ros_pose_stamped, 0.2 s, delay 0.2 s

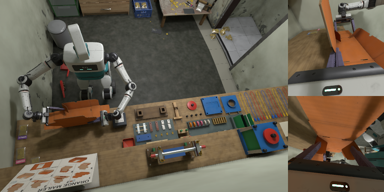R 517 -221 804, -5 80 -60, -100 -7 -1, 127. L 584 8 824, 7 -94 -34, -100 -8 2, 3. Base. Camera 969 290 2326, -37 13 -92, 10 99 10
right_pose: {position: {x: 0.5170, y: -0.2206, z: 0.8035}, orientation: {x: -0.657, y: 0.607, z: 0.325, w: 0.307}}
right_gripper: {position: 0.1274}
left_pose: {position: {x: 0.5844, y: 0.0078, z: 0.8242}, orientation: {x: 0.605, y: -0.550, z: 0.416, w: 0.398}}
left_gripper: {position: 0.0026}
base: {forward: 0.0000, left: 0.0000, turn_left: 0.000}

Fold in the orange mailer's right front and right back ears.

right_pose: {position: {x: 0.5187, y: -0.2474, z: 0.8255}, orientation: {x: -0.788, y: 0.481, z: 0.205, w: 0.324}}
right_gripper: {position: 0.0873}
left_pose: {position: {x: 0.5847, y: 0.0108, z: 0.8204}, orientation: {x: 0.604, y: -0.554, z: 0.415, w: 0.395}}
left_gripper: {position: 0.0000}
base: {forward: 0.0001, left: 0.0002, turn_left: 0.000}
